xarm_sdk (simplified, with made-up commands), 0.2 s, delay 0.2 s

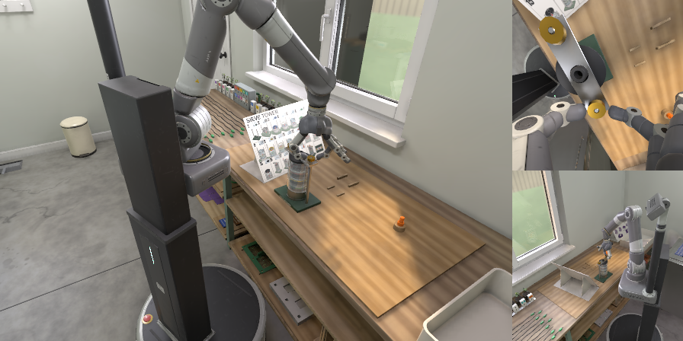R 381 -274 228, 0 0 -100, 66 -75 0, 33, tips 0 -30 158, 30 124 157, 0 27 160, -30 122 160. Base. Camera -479 -742 780, 64 55 -53, 65 -76 0
arm.set_servo_cartesian([381.1, -273.6, 228.4, -180.0, -0.2, 41.6])
arm.set_gripper_position(186)
arm.move_thumb(0.0, -29.7, 157.7)
arm.move_index(30.3, 124.4, 157.2)
arm.move_middle(0.0, 26.9, 160.0)
arm.move_ring(-30.3, 121.9, 159.6)
base.move(0.0, 0.0, 0.0)

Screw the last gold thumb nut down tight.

arm.set_servo_cartesian([381.7, -273.0, 228.3, -180.0, -0.2, 72.1])
arm.set_gripper_position(105)
arm.move_thumb(0.0, -19.4, 157.7)
arm.move_index(30.3, 123.9, 157.4)
arm.move_middle(0.0, 21.9, 160.0)
arm.move_ring(-30.3, 124.5, 157.1)
